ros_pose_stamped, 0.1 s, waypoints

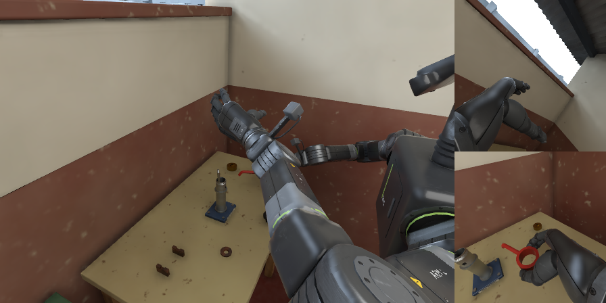R 461 -257 139, 57 47 -67, 64 -77 0, 47, tips 15 15 124, 23 76 125, 6 77 125, -10 41 57, -22 42 51. L 466 32 519, 25 -97 -2, -90 -23 -38, 96, tips 15 12 123, 21 -106 124, 4 -106 125, -13 -107 122, -28 -104 102. Base. Camera 246 612 724, 35 -80 -49, -91 -41 2
right_pose: {position: {x: 0.4611, y: -0.2571, z: 0.1387}, orientation: {x: -0.860, y: -0.310, z: -0.380, w: 0.139}}
right_gripper: {position: 0.0468}
right_thumb: {thumb_x: 0.0147, thumb_y: 0.0151, thumb_z: 0.1241}
right_index: {index_x: 0.0233, index_y: 0.0764, index_z: 0.1251}
right_middle: {middle_x: 0.0063, middle_y: 0.0774, middle_z: 0.1249}
right_ring: {ring_x: -0.0102, ring_y: 0.0413, ring_z: 0.0568}
right_little: {little_x: -0.0218, little_y: 0.0416, little_z: 0.0511}
left_pose: {position: {x: 0.4657, y: 0.0319, z: 0.5193}, orientation: {x: 0.469, y: -0.538, z: 0.628, w: 0.312}}
left_gripper: {position: 0.0960}
left_thumb: {thumb_x: 0.0150, thumb_y: 0.0120, thumb_z: 0.1231}
left_index: {index_x: 0.0211, index_y: -0.1056, index_z: 0.1242}
left_middle: {middle_x: 0.0040, middle_y: -0.1062, middle_z: 0.1253}
left_ring: {ring_x: -0.0125, ring_y: -0.1069, ring_z: 0.1215}
left_little: {little_x: -0.0281, little_y: -0.1044, little_z: 0.1022}
base: {forward: 0.0000, left: 0.0000, turn_left: 0.000}

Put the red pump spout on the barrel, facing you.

right_pose: {position: {x: 0.4956, y: -0.2174, z: 0.1873}, orientation: {x: -0.775, y: -0.481, z: -0.344, w: 0.222}}
right_gripper: {position: 0.0323}
right_thumb: {thumb_x: 0.0165, thumb_y: 0.0368, thumb_z: 0.1201}
right_index: {index_x: 0.0225, index_y: 0.0660, index_z: 0.1233}
right_middle: {middle_x: 0.0060, middle_y: 0.0654, middle_z: 0.1220}
right_ring: {ring_x: -0.0101, ring_y: 0.0422, ring_z: 0.0559}
right_little: {little_x: -0.0214, little_y: 0.0417, little_z: 0.0507}
left_pose: {position: {x: 0.4652, y: 0.0323, z: 0.5192}, orientation: {x: 0.469, y: -0.538, z: 0.628, w: 0.311}}
base: {forward: -0.0001, left: -0.0004, turn_left: 0.000}
